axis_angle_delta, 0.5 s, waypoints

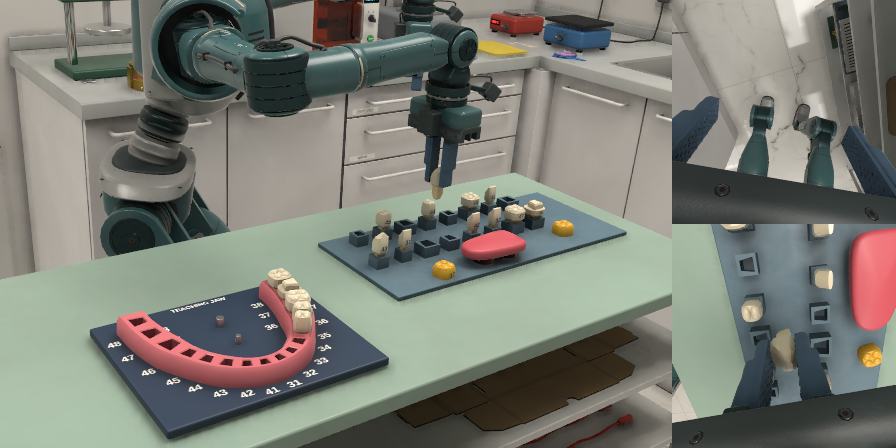R 427 -368 113, 0 0 -100, 60 -80 0, 20. L 454 112 159, 0 0 -100, 0 -100 0, 110. Base. Camera 156 -1611 560, 8 92 -39, 100 -7 5

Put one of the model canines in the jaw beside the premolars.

right position: -9.9 -16.4 0.1; rotation: 0.01 0.03 1.00 14.8; gripper: 0.0
left position: 0.0 0.0 0.0
base: 0.0 0.0 0.0
